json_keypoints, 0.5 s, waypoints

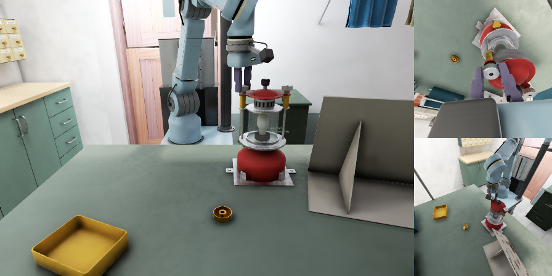R 489 219 256, 1 1 -100, -76 65 0, 26. Base. Camera 1184 180 405, -92 -7 -39, -6 100 -3
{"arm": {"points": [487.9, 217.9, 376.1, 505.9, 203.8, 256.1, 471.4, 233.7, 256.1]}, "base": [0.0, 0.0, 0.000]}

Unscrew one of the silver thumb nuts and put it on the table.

{"arm": {"points": [489.6, 231.1, 377.2, 508.1, 238.2, 257.4, 473.1, 226.0, 257.0]}, "base": [0.0, 0.5, 0.000]}
